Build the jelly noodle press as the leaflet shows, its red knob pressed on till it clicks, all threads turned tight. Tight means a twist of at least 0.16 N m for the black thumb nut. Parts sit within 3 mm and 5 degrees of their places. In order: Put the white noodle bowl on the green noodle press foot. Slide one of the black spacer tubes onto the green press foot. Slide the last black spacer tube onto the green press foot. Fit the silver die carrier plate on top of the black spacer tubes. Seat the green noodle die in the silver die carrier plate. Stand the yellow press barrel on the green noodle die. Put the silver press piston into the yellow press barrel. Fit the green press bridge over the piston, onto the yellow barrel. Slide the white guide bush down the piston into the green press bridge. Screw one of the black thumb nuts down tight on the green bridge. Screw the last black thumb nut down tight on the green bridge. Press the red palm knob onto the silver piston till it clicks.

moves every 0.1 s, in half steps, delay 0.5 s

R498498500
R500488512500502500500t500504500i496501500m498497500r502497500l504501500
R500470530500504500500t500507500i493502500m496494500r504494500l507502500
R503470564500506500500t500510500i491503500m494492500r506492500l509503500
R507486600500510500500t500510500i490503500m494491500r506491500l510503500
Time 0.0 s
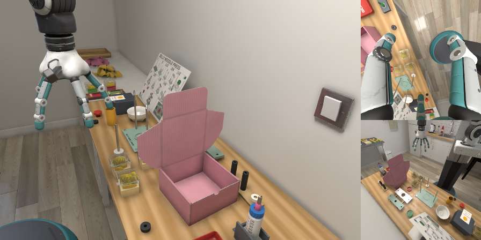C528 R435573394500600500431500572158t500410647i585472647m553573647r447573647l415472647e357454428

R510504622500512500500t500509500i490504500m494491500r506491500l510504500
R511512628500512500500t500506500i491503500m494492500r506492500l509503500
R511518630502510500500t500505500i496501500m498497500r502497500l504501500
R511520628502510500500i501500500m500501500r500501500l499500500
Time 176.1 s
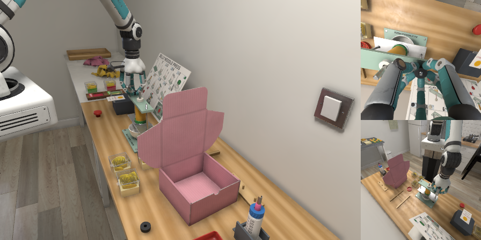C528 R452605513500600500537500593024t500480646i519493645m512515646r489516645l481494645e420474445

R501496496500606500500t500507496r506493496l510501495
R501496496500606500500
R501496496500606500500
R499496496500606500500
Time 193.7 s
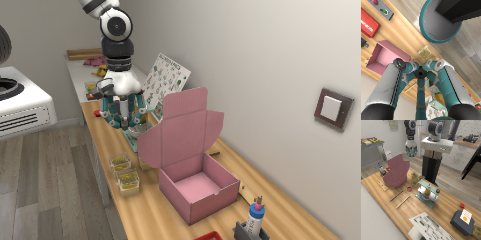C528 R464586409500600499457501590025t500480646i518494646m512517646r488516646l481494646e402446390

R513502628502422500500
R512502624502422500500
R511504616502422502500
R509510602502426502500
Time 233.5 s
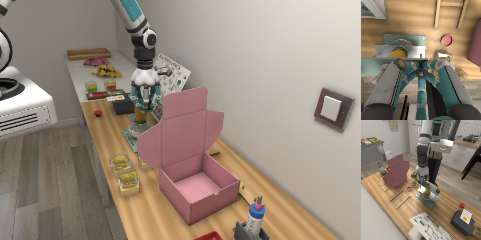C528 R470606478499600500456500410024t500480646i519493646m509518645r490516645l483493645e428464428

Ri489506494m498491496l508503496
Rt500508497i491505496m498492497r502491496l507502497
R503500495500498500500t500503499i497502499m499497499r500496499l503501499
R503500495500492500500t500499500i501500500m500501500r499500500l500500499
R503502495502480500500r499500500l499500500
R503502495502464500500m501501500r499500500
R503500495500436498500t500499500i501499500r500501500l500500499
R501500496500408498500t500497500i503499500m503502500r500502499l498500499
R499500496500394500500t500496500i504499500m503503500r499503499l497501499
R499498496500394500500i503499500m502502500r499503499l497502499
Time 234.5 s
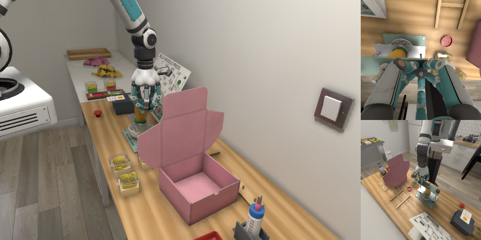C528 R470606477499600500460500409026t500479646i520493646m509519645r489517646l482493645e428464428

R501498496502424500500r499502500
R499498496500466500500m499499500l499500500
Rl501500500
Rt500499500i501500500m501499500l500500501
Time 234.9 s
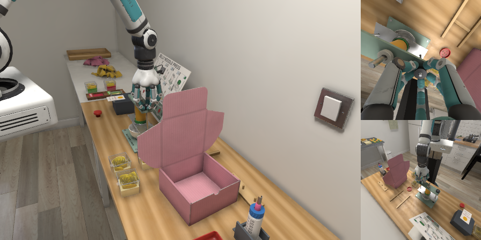C528 R470606477500600500511500401030t500477646i522493646m511521645r487519646l479490645e428464428

Rt500500501i501500501m504500501r498501501l496500502
R500498498502502500500t500503501i498501501m502497502r500498502l499501502
R498498500t500504500i497501500l502501501
R498498500500506500500t500506499i495502500m499496500r502497500
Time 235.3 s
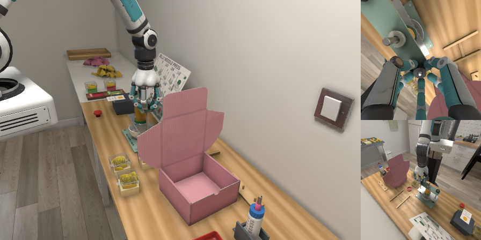C528 R470606477500600500553500415034t500475646i524492646m512522645r486521645l477492645e428464428

R498496498500510500500t500504500i495502500m497496500r503495500l505501500
R500498498500518500500t500501500i499500500m499498499r501498499l501500500
R499498496500526500500t500504498i495502497m495494497r504494497l506502497
R499498496500534500500t500508495i490503494m492490493r507490493l510504494
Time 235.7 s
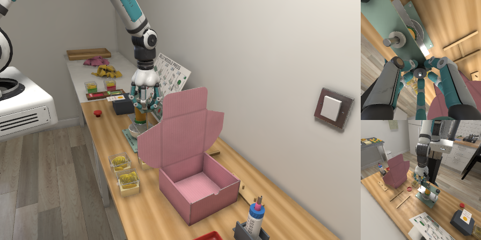C528 R470606477500600500552500415034t500476647i524492647m514520647r485521647l475492646e428464428

R500498498500538500500i491503495r506491495
R500498498500542500500m491492494r505491495l509502496
R500496498500542500500t500509495i491505495m489491493r504488494l510501495
R500496498500542500500i490507494m488491492r504486493l513500494
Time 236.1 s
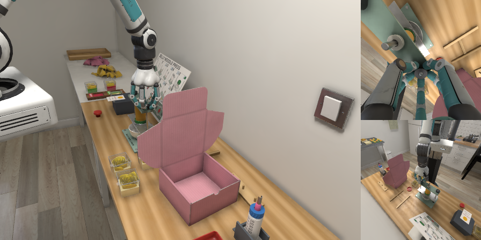C528 R470606478500600500541500409027t500479647i520494646m514517647r488518646l479493646e428464428

R500496498500542500500t500510495i490509493m487491492r503484492l514498493
R500496498500542500500i491510493r502483492l515496493
R498496498502544500500i492512494m486493493r500482492l515495493
R498496498502546500500i493514494m485494493r498481492l516492493
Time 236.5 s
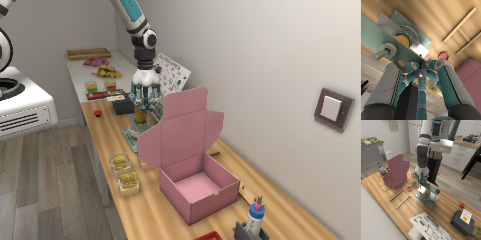C528 R470606477500600500512500401024t500481645i517491645m514515646r491519646l480496645e428464428

R500496498500546500500i493516494m483495493r499480492l516491493
R501496496500534500500i493518493m480496492r502484492l515490493
Rt500508496i495518494r502482492l510501495
R497496494500506500500
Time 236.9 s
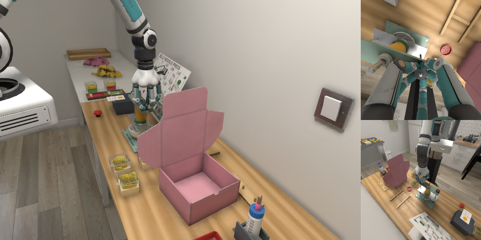C528 R470606477500600500485500401023t500481645i515489644m515513645r493520645l480499645e428464428

Rt501508496i493509495m480497493l510506495
hold
Rt501507496i493505496m484495493r505484492
Rt500503498i497502498m494497497r502492497l505502497
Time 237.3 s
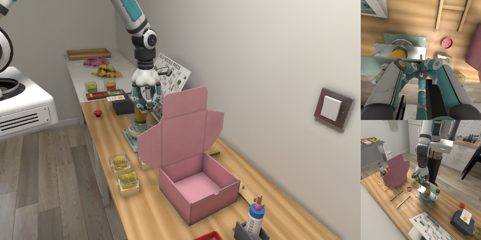C528 R470606478500600500460500408024t500482645i516492644m516512645r490519646l484489644e428464428

Rt500499500i501500500m500500499r500499500l500499500
R495496497m500501500r499500500
R497494496r499501500l499500500
R497478496t500500499i500501500m499502500r499501500l499500500
R495456497t500499499i501500499m500502499r498502499l498500499
R469448492500488500500t500494500i505498500m502506499r496504500l494499500
R432456490500472500500t500489501i510495501m503510500r493506500l489499501
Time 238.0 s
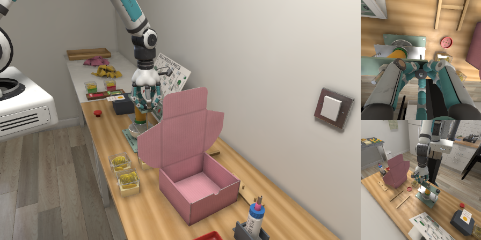C528 R470606478500600500459500409025t500481645i519496645m517511646r490520646l483489645e428464428

R404482504500464500500t500487501i512494502m504513501r492508501l486499502
R395508526500464500500t500490501r494506501l489500502
R400524549498462502500i506497501m502507501r496503500
R411528568500456502500i503498500
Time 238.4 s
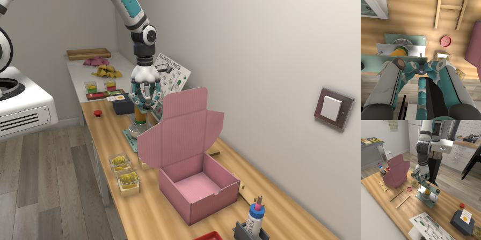C528 R470601478500600500458500409028t500480645i520497645m517513646r488521646l482489645e426462426

R419528579500448502500r499500500
R423528584500444502500
R426528588502444502500m500501500
R428528589502448502500
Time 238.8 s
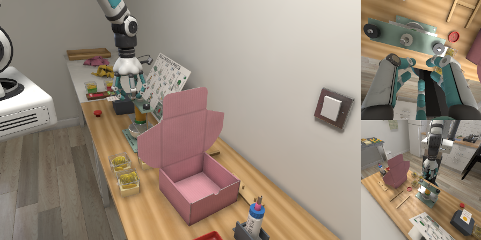C528 R451597480501600500481500402050t500467646i531491646m520525646r481528647l469488646e416457424

R432526591502452500500
R433526593502454500500
R433526593502454502500
R433528593500454502500
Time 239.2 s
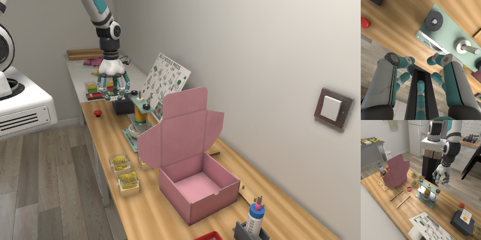C528 R433603497500600499518499402055t500465646i533490646m521528646r479529647l467489646e410462436

R435532592502452502500
R436536588502450502500
R443550579502458502500
R449566568502470500500
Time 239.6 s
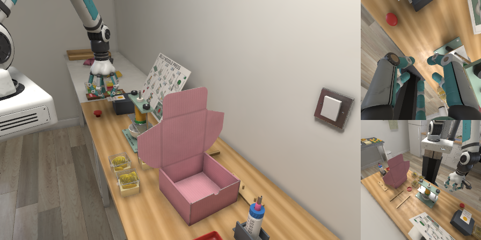C528 R418610517500600499553499415055t500465646i534489646m521529646r479529647l467489646e405472449

R468568543502482500500
R486558518
R498534502
R500512498
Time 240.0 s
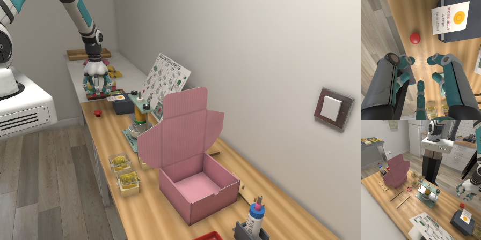C528 R404617538500600499580500439055t500465646i534489646m521529646r479529647l467489646e398487462

hold
hold
R501520496
R501544494
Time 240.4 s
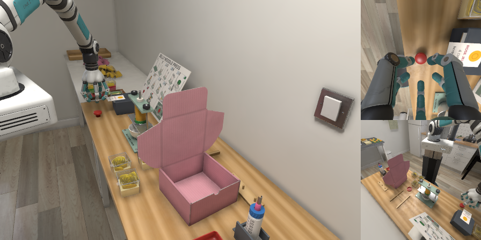C528 R397632549500600499588500453055t500465646i534489646m521529646r479529647l467489646e395504470

R501558494
R501554496
R501542496
R501528496
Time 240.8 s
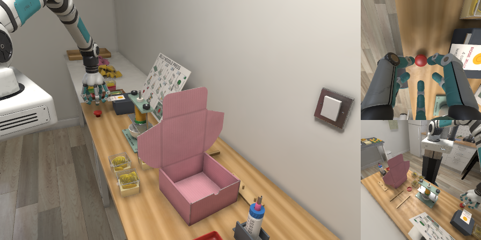C528 R396633549500600500588500452055t500465646i534489646m521529646r479529647l467489646e394505470

R499512496
R499502496
hold
hold
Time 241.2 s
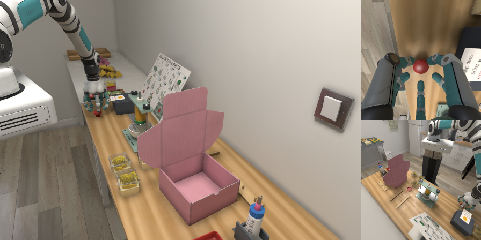C528 R397644548500600499588500452055t500465646i534489646m521529646r479529647l467489646e395513473

Rt500503500i497501500m498498500r502497500l503502500
Rt500507500i494502500m496495500r504494500l506503500
Rt500510500i491503500m494492500r506492500l509504500
Rt500502499i498500499m499498499r502498499l503501499
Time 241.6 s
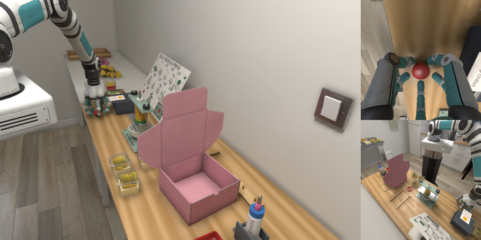C528 R397648548500600500588500452055t500465646i534489646m521529646r479529647l467489646e395516473

Rt500508497i488504495m493490495r508489495l512504495
Rt500502500i499500500m499499500r501498500l502500500
Ri498500501m499499501r502498501l502500501
Rt500502499i496501498m498497499r503496498l504501498
Rt500510494i484505492m490487492r510486491l516505491
Rt500518490i475508485m485479485r516478484l525508484
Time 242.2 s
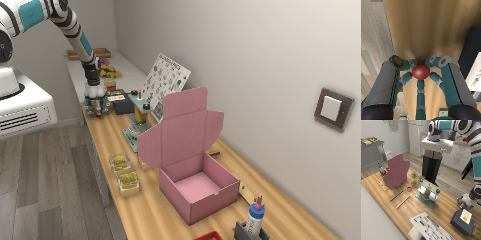C528 R397648548500600500588500452040t500473646i527491646m517523646r483523647l473492647e395516473

R500486498t500517490i475509485m485480485r515479484
R502462498
R509432491t500516491m486481486
R521408479500498500500r514480485
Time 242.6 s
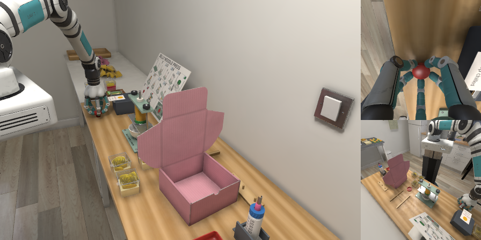C528 R397648548500600500588500452037t500474646i526492646m516522646r485521646l476492646e395515473

R539400466
R556406455
R567416446
R574424439
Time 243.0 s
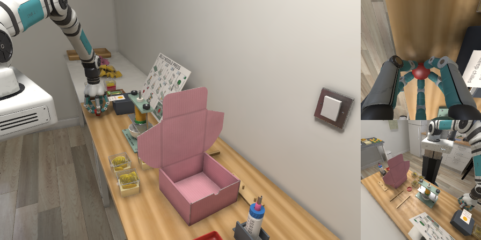C528 R397645548500600500588500452032t500476645i524492645m515520644r486519645l478493644e395513473

R578430436
R580434436
R580434436
R577434434
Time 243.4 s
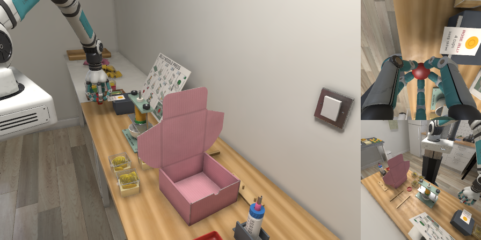C528 R405626542500600500588500453032t500476645i524492645m515520644r486519645l478493644e399494466

R577434434
R580434436
R580434436500498500500
R580434436
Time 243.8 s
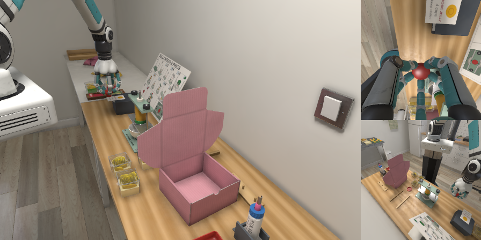C528 R423609527499600500588501453032t500476645i524492645m515520644r486519645l478493644e408475451

R579438434
R579444434498500498500
R567466444
R545498463
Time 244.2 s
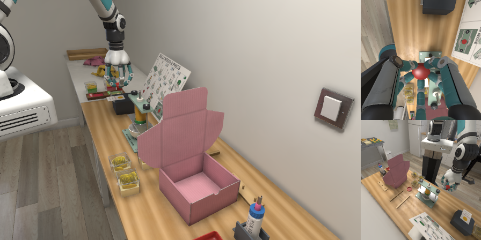C528 R438596515499600500588501453032t500476645i524492645m515520644r486519645l478493644e412467441

R523516480
hold
hold
hold
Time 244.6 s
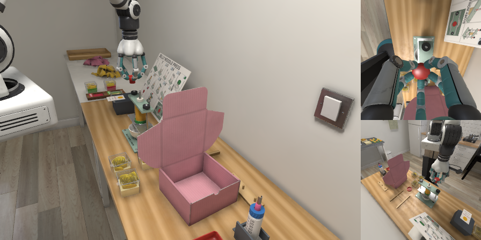C528 R455583501499600500589501454032t500476645i524492645m515520644r486519645l478493644e416459429

hold
R499514496
R499528496500500502500
R499532494
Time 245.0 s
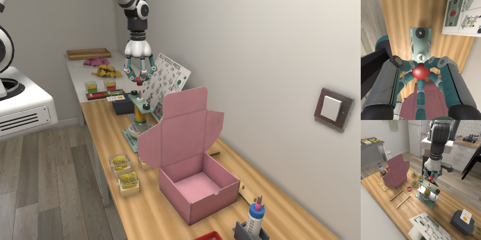C528 R461584496500600500589500454032t500476645i524492645m515520644r486519645l478493644e418459427

R499528496
R499522496
R499516494
R499510494
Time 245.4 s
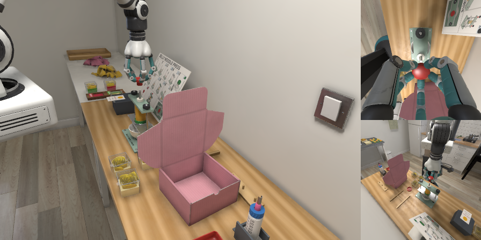C528 R461586495500600500589500454032t500476645i524492645m515520644r486519645l478493644e419461429

hold
hold
hold
R500500498t500516492i476510485l523508487
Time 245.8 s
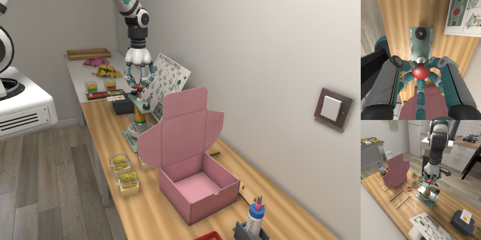C528 R461592495499600500589501454032t500476645i524492645m515520644r486519645l478493644e420462431

R500504498
R499508496
R499510496
R499514496
R499518496
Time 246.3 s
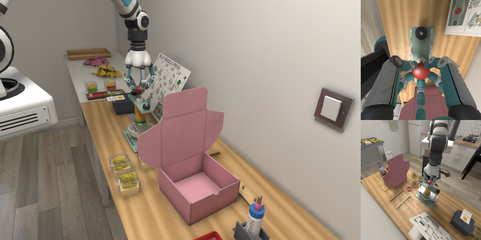C528 R461593495499600500589501454032t500476645i524492645m515520644r486519645l478493644e421463431

R499522496
R499526496t500516491i477508486m486481487l523507486
R499530496
R499534494
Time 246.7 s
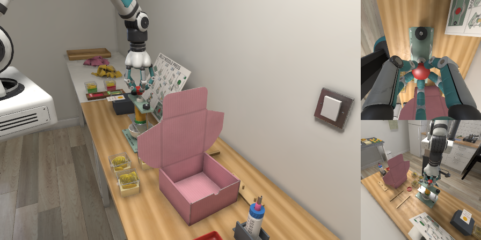C528 R461594495499600500589501454032t500476645i524492644m515520644r486519644l478493645e421463432

R499538494
R499542494
R502500502500500500500
hold
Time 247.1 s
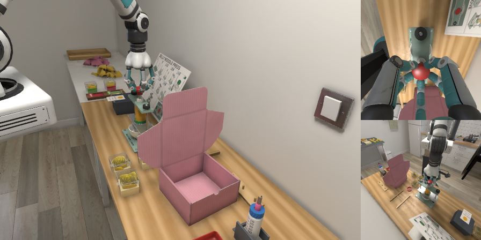C528 R461595495499600500589501454032t500476644i524492644m514520644r486519644l478493644e421463432

hold
hold
hold
hold
